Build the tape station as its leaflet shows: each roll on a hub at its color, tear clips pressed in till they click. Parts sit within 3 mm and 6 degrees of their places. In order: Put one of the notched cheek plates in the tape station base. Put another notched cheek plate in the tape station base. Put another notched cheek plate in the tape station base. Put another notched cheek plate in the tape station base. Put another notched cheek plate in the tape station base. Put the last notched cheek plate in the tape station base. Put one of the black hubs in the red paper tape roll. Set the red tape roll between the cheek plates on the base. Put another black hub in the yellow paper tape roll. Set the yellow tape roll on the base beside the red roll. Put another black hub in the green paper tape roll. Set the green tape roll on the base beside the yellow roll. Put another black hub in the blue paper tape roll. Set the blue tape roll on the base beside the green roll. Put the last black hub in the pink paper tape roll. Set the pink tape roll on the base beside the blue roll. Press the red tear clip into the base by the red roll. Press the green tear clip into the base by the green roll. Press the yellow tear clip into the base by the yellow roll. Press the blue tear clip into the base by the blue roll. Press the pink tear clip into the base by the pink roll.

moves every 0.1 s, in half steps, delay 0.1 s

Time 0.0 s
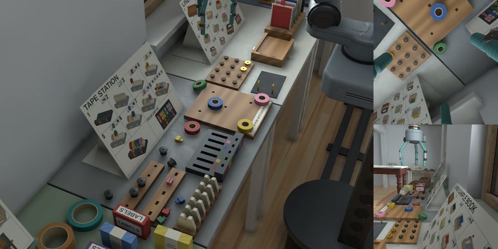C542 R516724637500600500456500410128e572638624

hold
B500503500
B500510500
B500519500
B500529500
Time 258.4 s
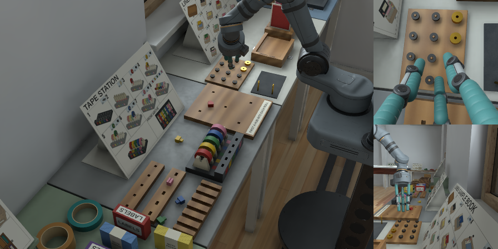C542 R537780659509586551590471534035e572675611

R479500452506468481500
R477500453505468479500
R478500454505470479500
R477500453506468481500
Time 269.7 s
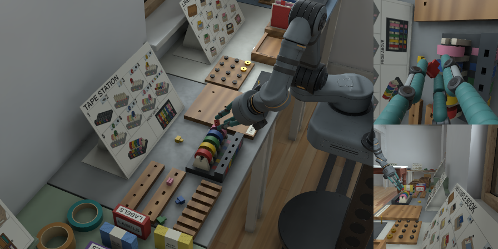C542 R524772558453575546587535534026e580673557

R505500455477518523500
R505500455476520522500
R505500455475518520500
R506500452475518520500
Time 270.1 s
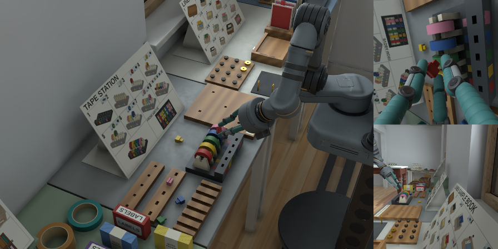C542 R526772547445574540582556511026e582673553

R507498454475518520500
R505500455474518518500
R505504455474518518500
R505512455477518519500
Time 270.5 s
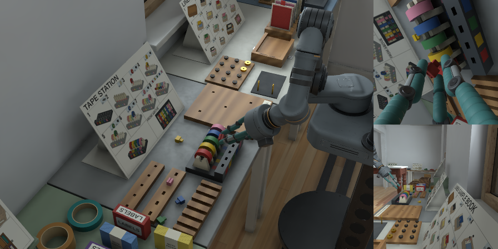C542 R527773536440572533573567487026e584675548

R504540461478516518500
R504566468482512513500
R503570483489506508500
R501554494
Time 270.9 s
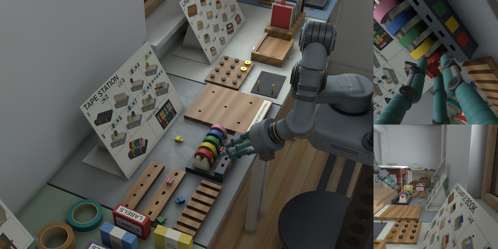C542 R528783530435569531564572473026e584683536

R500530500
hold
hold
hold
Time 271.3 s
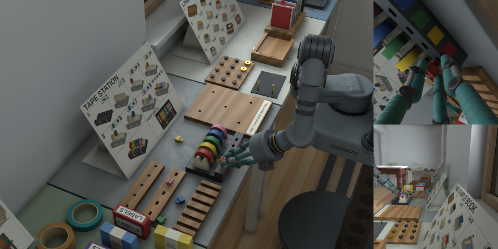C542 R528788529435570530564572471026e583685534

hold
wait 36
R502500499499500498500
R502502499
R501504502498498497500
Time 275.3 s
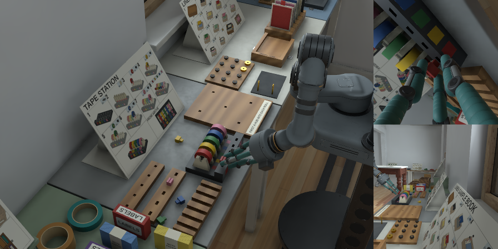C542 R528788529435570530564571471026e583684534

R500506500
R500506500
R500508500
R500510500
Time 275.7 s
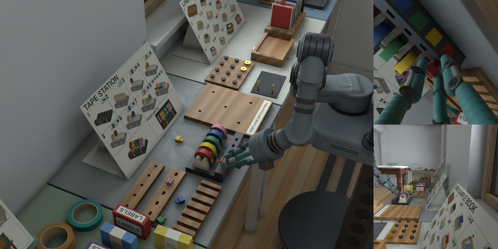C542 R528790529436571529565570471026e582685535

R500510500
R500508500
R502506499
hold
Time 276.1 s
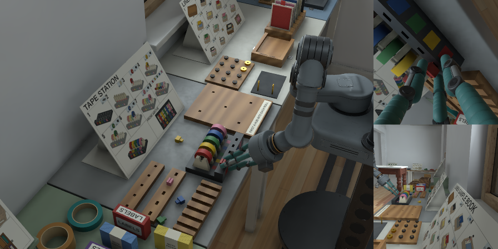C542 R528791529436571529565570471026e582686534

hold
hold
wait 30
R500504500498500501500
R500510500
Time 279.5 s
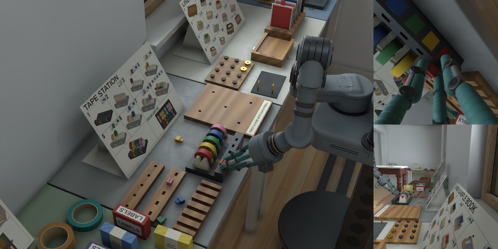C542 R528792529436571529565570471026e582686533

R500516500
R500524500
R500524500
R500520500
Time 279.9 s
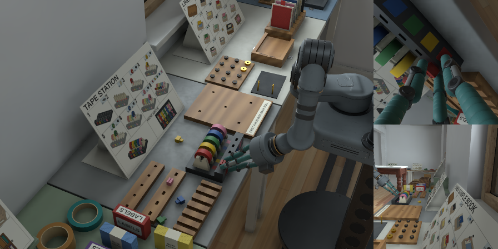C542 R528792529433569529562573471026e583688531

R500512500
R500502500
R500498500
R500494500
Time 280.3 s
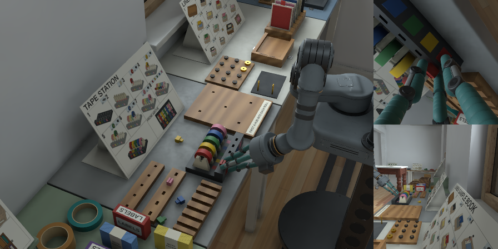C542 R528792529435570529564571471026e582687533

hold
R500494500
R500494500501500502500
hold
hold
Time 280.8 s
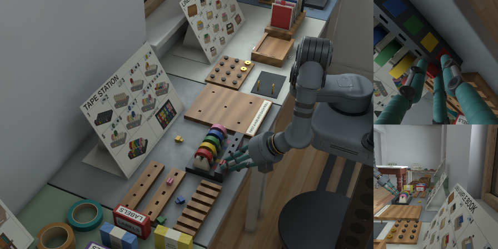C542 R528792529436571528565570471026e582686534

hold
hold
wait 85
R502496499501500502510
R502500499500500500508
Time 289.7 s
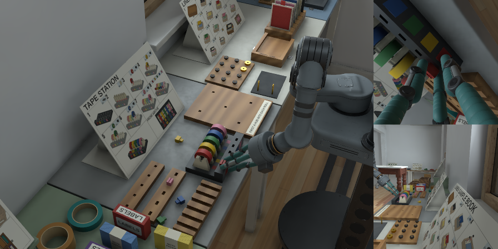C542 R528792529436571528565570471028e582686534

hold
R501498502500500500517
R501478502
R497458495498502501500
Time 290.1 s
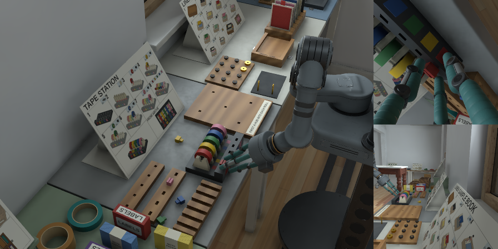C542 R528790529436572528565570470041e582685535

R471460476491510501500
R445474456483520500500
R431490446478526500500
R427498441475528503500
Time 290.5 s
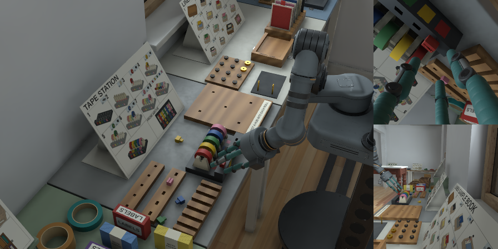C542 R518784521440575528560565454050e577684536

R428500438475528503500
R426502439474526501500
R425502438472526502500
R426500439473526504500
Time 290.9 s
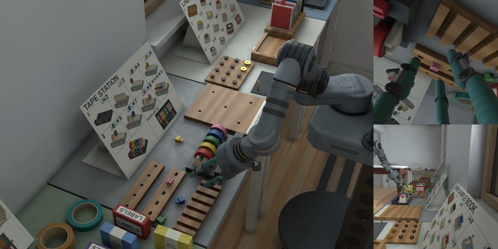C542 R502784508446580526547554431050e567691529

R425500438473526504500
R425502438473526504500
R426502439475526503500
R428504438474526501500
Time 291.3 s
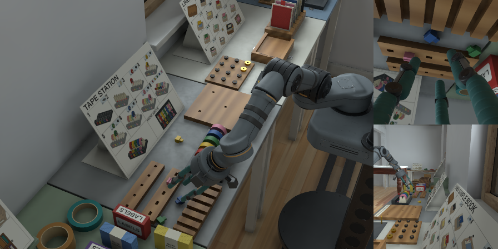C542 R486784494451584522530540413050e557701521

R429518440473524504500
R435534448478522503500
R459546465485514503500
R483548483
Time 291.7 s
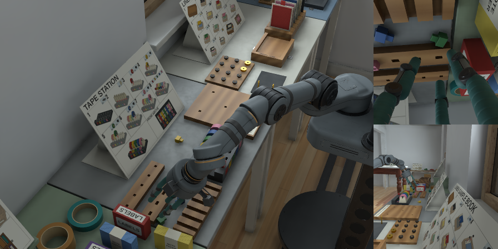C542 R473791484454587516515526405050e549719513

R494528495498500504500
R497510499
hold
hold
